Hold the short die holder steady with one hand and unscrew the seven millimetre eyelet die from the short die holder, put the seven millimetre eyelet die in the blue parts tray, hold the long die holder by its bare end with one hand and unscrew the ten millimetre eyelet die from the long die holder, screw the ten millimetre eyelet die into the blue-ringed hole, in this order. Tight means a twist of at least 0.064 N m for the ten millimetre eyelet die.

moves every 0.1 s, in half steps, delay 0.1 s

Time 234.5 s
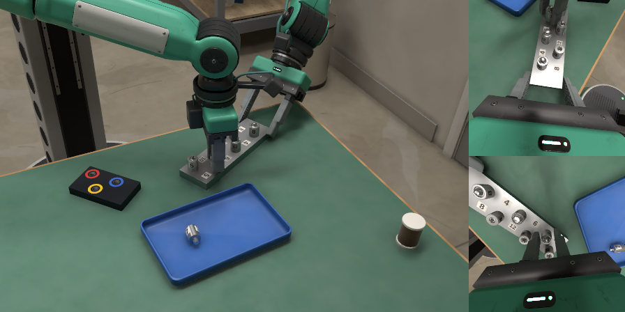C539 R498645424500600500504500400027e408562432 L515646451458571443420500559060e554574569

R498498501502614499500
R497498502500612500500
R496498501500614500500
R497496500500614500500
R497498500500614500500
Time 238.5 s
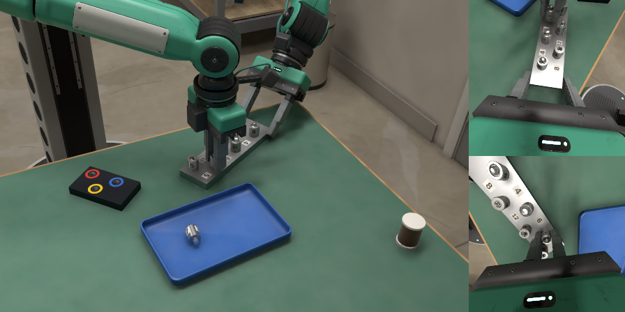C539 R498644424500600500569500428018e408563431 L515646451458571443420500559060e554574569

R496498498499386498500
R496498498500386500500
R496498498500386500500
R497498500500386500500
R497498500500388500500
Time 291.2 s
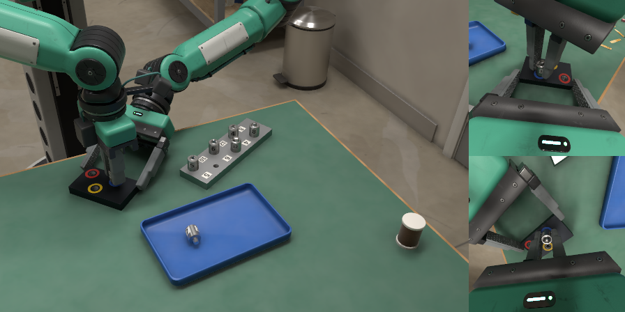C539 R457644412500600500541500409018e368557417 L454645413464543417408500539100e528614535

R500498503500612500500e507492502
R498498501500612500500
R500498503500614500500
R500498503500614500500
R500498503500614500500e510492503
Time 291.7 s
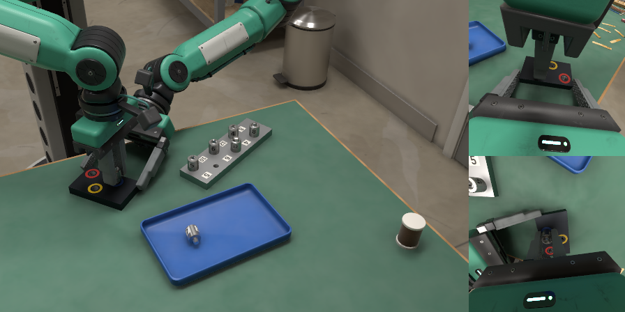C539 R457644412500600500443500418018e369555417 L454645413464543417408500539100e528614535

R500498503500614500500
R500498503500614500500
R500498503500614500500e508488504
R500498503500614500500
R500498503500614500500
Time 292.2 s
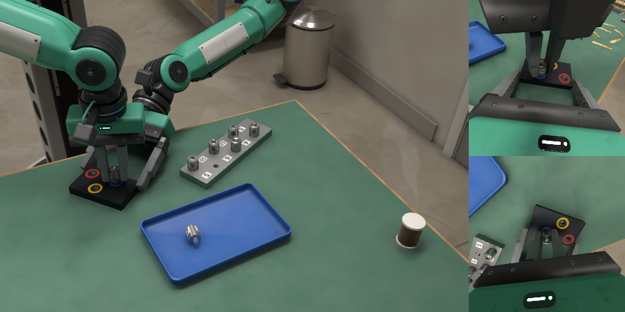C539 R457644412500600500400500509018e371551418 L454645413464543417408500539100e528614535

R500498503499614498500
R500498503500614500500e509484505
R500498503500608500500
R500498503500596500500
R500498503500570500500
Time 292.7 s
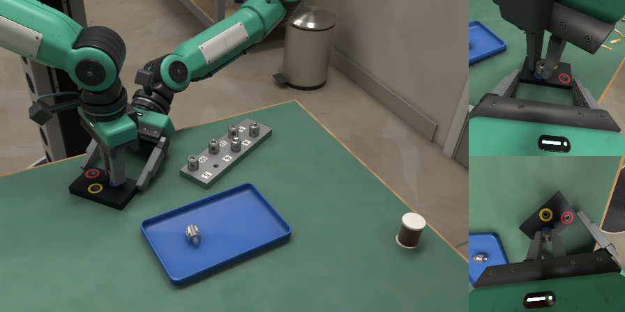C539 R457644412500600500455500589018e373547419 L454645413464543417408500539100e528614535

R500498503500534500500
hold
hold
R500498503500500500510
R500498503500500500509
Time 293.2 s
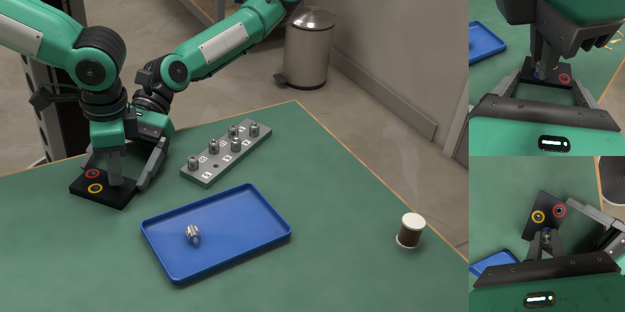C539 R457644412500600500477500597020e373547419 L454645413465543417408500539100e528614535

hold
R498498501
R498498501500492500500
R498498501500454500500
R498498501499412498500
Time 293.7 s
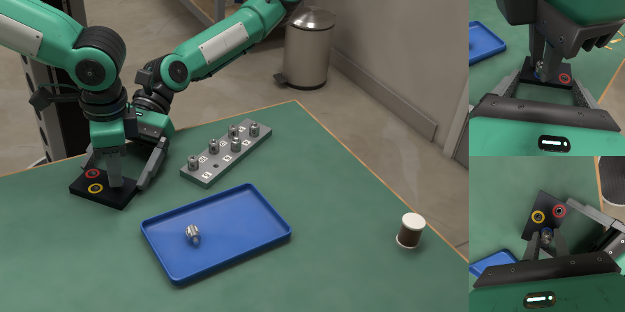C539 R457644412500600500471500596027e373547419 L454645413465543417408500539100e528614535

R498498501499390498500
R500498503500386500500e500516497
R500498503498386501500
R501498502498386501500
R500498503500388500500
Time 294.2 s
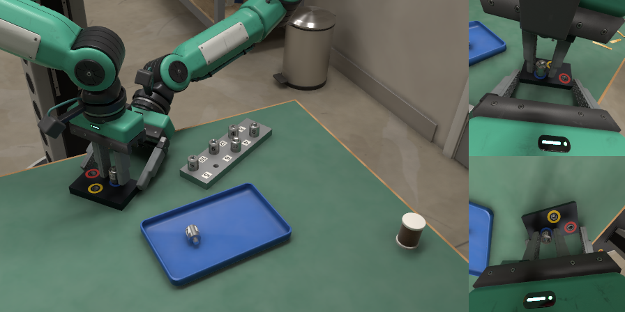C539 R457644412500600500407500537027e371550418 L454645413465543417408500539100e528614535

R498498501500386500500
R498498501499386498500e499510498
R501498502499386498500
R500496503500386500500
R500498503500386500500
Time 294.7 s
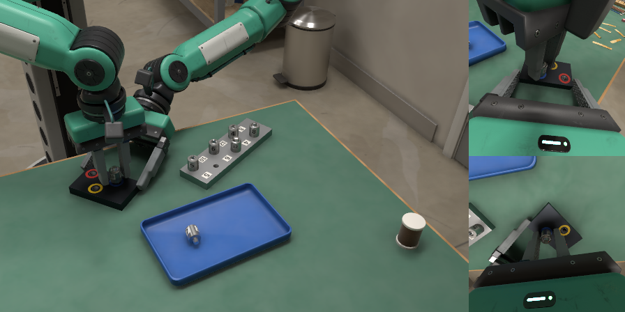C539 R457644412500600500421500438027e369554417 L454645413465543417408500539100e528614535

R498498501500388500500
R500500503500386500500e502512499
R500498503500386500500
R500498503499388498500
R498498501499398498500
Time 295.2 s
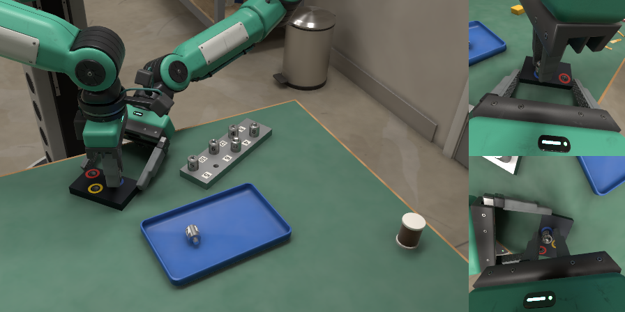C539 R457644412500600500524500403027e368557417 L454645413465543417408500539100e528614535

R498498501498414501500
R501498502498448501500
hold
R500498503
R500498503500500500473
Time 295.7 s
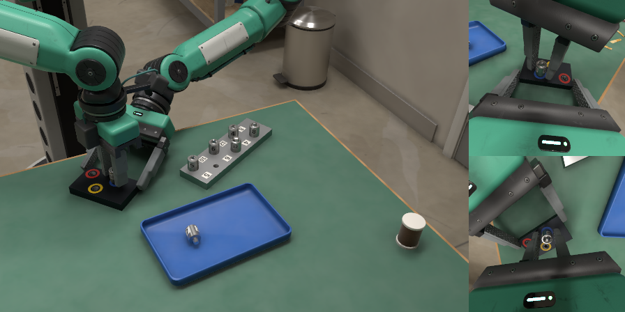C539 R457644412500600500569500428027e368559416 L454645413465543417408500539100e528614535

hold
hold
hold
R500498503500508500500e504494502
R500498503500548500500
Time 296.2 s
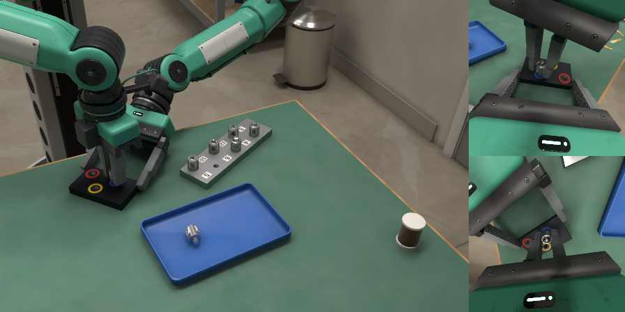C539 R457644412500600500569500427018e368558416 L454645413465543417408500539100e528614535

R500498503500590500500
R500498503502610499500
R500498503502612499500
R500498503500614500500e510490503
R500498503500614500500
